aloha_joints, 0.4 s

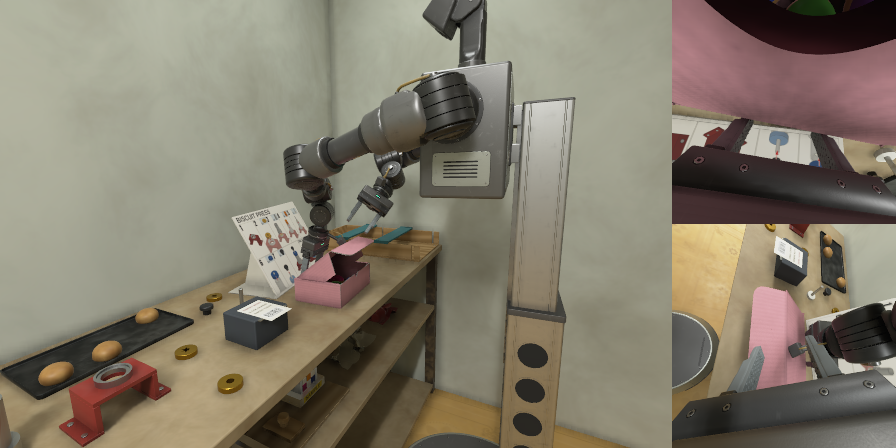R joints 74 35 -95 142 -50 -47 60, 384 -53 231, 36 60 -71, 79 20 57, 58. L joints 74 -6 -106 67 -66 -23 -18, 555 -21 64, 26 0 -96, -1 100 0, 79. Torso joints 865. Base. Camera -62 961 440, 46 -87 -18, -89 -46 -3
[1.299, -0.100, -1.845, 1.163, -1.160, -0.408, -0.309, 0.72, 1.286, 0.608, -1.650, 2.482, -0.872, -0.828, 1.045, 0.53, 0.865, 0.000, 0.000, 0.000]

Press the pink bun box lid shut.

[1.311, -0.109, -1.873, 1.164, -1.145, -0.388, -0.293, 0.72, 1.678, 0.132, -2.030, 2.424, -1.106, -0.821, 2.053, 0.53, 0.865, 0.000, 0.000, 0.000]
